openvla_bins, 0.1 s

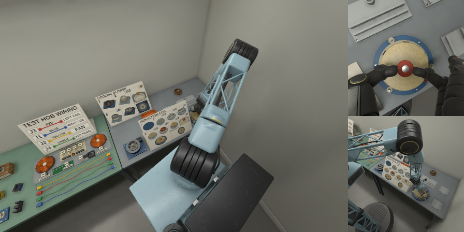R 239 -46 1325, 6 24 97, 100 -3 -6, 33, tips 0 -31 158, 30 109 169, 0 25 160, -30 109 169. Base. Camera 1132, 0 -57 -82

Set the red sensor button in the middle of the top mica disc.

129 132 132 125 132 125 31 128 128 128 128 128 128 128 128 128 128 128 128 128 128 128
